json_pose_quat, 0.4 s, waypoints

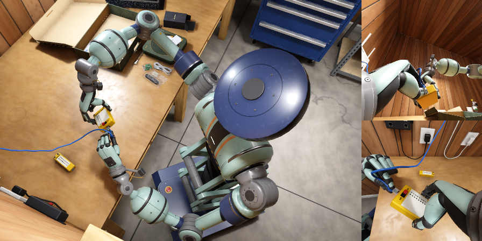R 482 -287 150, -42 20 -88, 89 25 -37, 60, tips 15 9 124, 24 84 125, 6 84 125, -10 43 56. L 470 -187 174, -17 -97 -14, -40 20 -89, 0, tips 16 -38 124, 16 -56 125, 7 -45 63, -10 -43 55. Camera 406 316 1142, -20 -42 -88, -94 35 4
{"right": {"position": [0.482, -0.287, 0.150], "rotation": [0.235, -0.608, -0.756, 0.057], "gripper": 0.060, "thumb": [0.015, 0.009, 0.124], "index": [0.024, 0.084, 0.125], "middle": [0.006, 0.084, 0.125], "ring": [-0.010, 0.043, 0.056]}, "left": {"position": [0.470, -0.187, 0.174], "rotation": [0.201, 0.103, -0.749, 0.623], "gripper": 0.000, "thumb": [0.016, -0.038, 0.124], "index": [0.016, -0.056, 0.125], "middle": [0.007, -0.045, 0.063], "ring": [-0.010, -0.043, 0.055]}}

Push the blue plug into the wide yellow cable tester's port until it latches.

{"right": {"position": [0.482, -0.287, 0.151], "gripper": 0.045, "thumb": [0.017, 0.041, 0.118], "index": [0.023, 0.067, 0.124], "middle": [0.006, 0.069, 0.122]}, "left": {"position": [0.471, -0.193, 0.172], "thumb": [0.020, -0.064, 0.112], "index": [0.022, -0.028, 0.111], "middle": [0.006, -0.045, 0.063]}}
